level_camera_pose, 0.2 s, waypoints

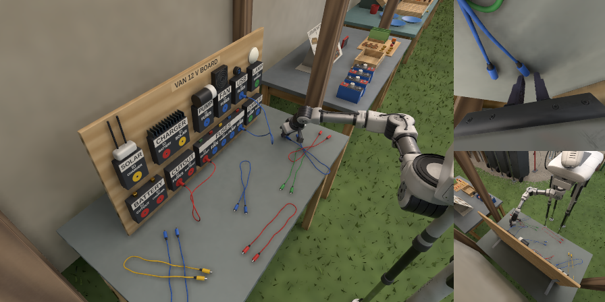R 291 928 1114, -20 87 45, -91 0 -41, 20. Base. Camera 946, -1 68 73, 100 1 0
R573732529480587545409500459020 B500500500

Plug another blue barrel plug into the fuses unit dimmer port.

R573729528480587545409500459020
